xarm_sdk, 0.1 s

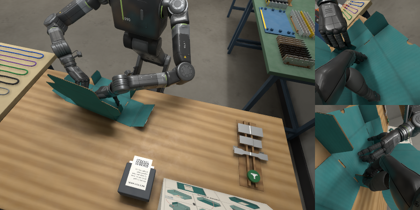R 492 -118 52, 51 1 -86, -1 100 0, 0, tips 15 41 124, 21 53 125, 4 53 125, -12 53 121, -28 51 109. L 461 16 15, 2 -3 -100, 0 100 -3, 96, tips 15 13 122, 21 -106 124, 4 -108 125, -13 -107 122, -28 -103 103. Base. Camera 884 427 762, -55 -17 -82, -36 93 5
right.set_servo_cartesian([491.7, -118.2, 52.5, -179.9, 30.8, -179.1])
right.set_gripper_position(0)
right.move_thumb(15.1, 40.6, 124.1)
right.move_index(20.9, 53.4, 125.3)
right.move_middle(3.8, 53.1, 124.8)
right.move_ring(-12.1, 52.5, 121.1)
right.move_little(-27.9, 50.7, 109.3)
left.set_servo_cartesian([461.4, 16.5, 14.7, -178.3, 1.0, -179.9])
left.set_gripper_position(850)
left.move_thumb(14.8, 12.7, 122.1)
left.move_index(21.4, -105.5, 124.2)
left.move_middle(3.8, -108.1, 125.1)
left.move_ring(-12.6, -106.7, 121.6)
left.move_little(-27.6, -103.0, 103.0)
base.move(0.0, 0.0, 0.0)

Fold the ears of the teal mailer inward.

right.set_servo_cartesian([510.2, -119.6, 64.0, -180.0, 33.4, -179.7])
right.move_thumb(20.3, 60.5, 115.8)
right.move_index(20.1, 43.2, 121.2)
right.move_middle(4.0, 48.6, 122.5)
right.move_ring(-11.6, 49.2, 119.6)
right.move_little(-27.3, 49.2, 108.7)
left.set_servo_cartesian([459.2, 20.3, 2.1, -179.9, 0.2, -180.2])
left.set_gripper_position(792)
left.move_thumb(13.8, 7.6, 123.1)
left.move_index(21.4, -105.9, 124.6)
left.move_middle(5.7, -89.3, 127.0)
left.move_ring(-12.7, -106.5, 121.5)
left.move_little(-28.6, -104.2, 102.1)
base.move(0.1, 0.0, 0.0)
